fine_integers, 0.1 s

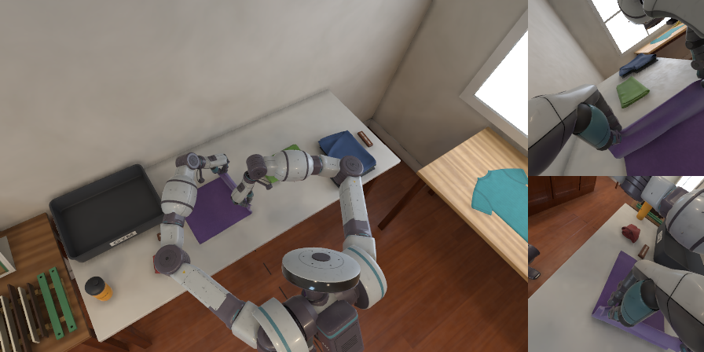R 672 -44 115, -1 -25 -97, 4 97 -25, 0, tips 22 43 154, 32 63 155, 6 64 154. L 889 -47 112, 0 -29 -96, -3 96 -29, 0, tips 17 -45 154, 26 -63 155, 6 -62 155. Base. Camera 50 409 1546, 41 -36 -84, -56 -83 8
67232,-4440,11500,-603,-31132,3967,48,2197,4285,15424,3207,6311,15519,641,6434,15447,88877,-4749,11154,518,-31051,4527,0,1716,-4496,15358,2600,-6322,15480,616,-6246,15507,0,0,0

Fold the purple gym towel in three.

67127,-8621,11166,-598,-31246,2596,0,2416,7320,14312,2831,4287,14703,676,5635,15048,88884,-8886,11008,509,-31317,2883,39,2423,-7400,14301,2892,-4362,14679,639,-5226,15028,0,-20,0
